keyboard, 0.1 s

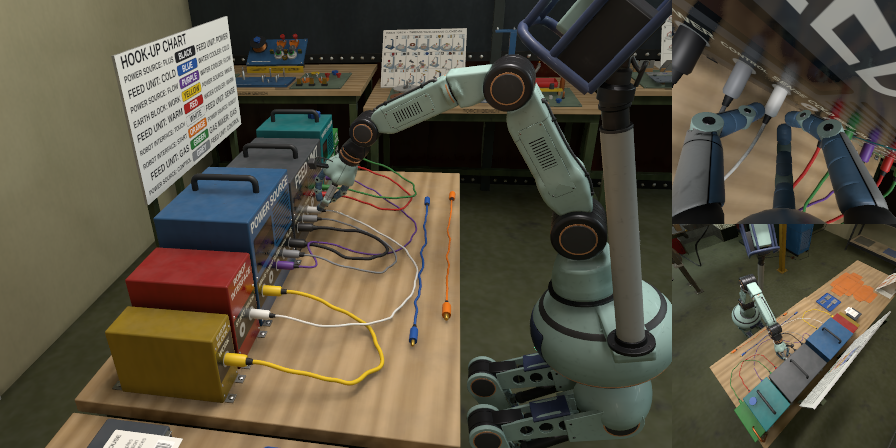R -65 623 1363, -48 84 23, 18 -16 97, 19, tips 0 -33 146, 9 5 147, -9 5 147. Base. Camera 719, -2 46 89, 100 5 0

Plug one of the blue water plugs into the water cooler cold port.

> d15 r12 s1 l1 x1
